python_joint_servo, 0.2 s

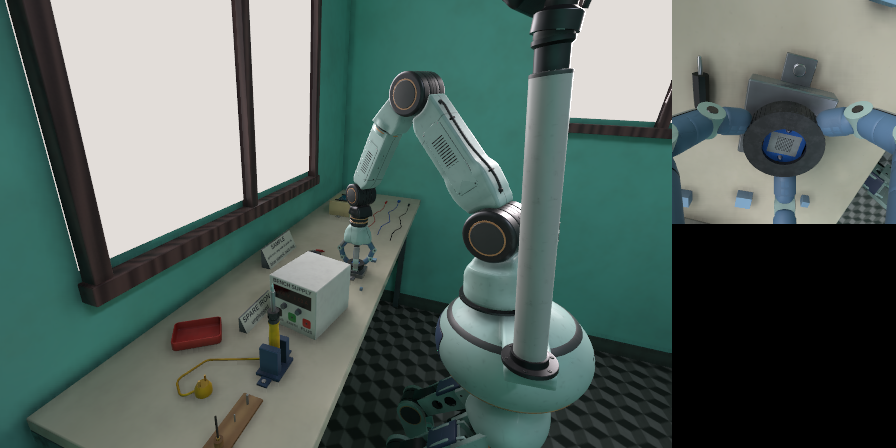R joints 24 27 120 10 25 159, 357 -175 811, 0 0 -100, -98 21 0, 52, tips 0 -34 139, 30 17 136, -28 17 136. Torso joints 237. Base. Camera 35 777 1343, 36 -86 -36, -91 -40 4
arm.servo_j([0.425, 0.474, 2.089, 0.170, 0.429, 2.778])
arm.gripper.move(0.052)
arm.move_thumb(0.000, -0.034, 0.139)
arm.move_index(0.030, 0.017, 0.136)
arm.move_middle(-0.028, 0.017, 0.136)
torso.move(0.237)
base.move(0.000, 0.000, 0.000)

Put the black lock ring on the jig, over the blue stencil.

arm.servo_j([0.425, 0.476, 2.088, 0.171, 0.428, 2.664])
arm.gripper.move(0.057)
arm.move_thumb(0.000, -0.037, 0.142)
arm.move_index(0.032, 0.018, 0.141)
arm.move_middle(-0.031, 0.018, 0.140)
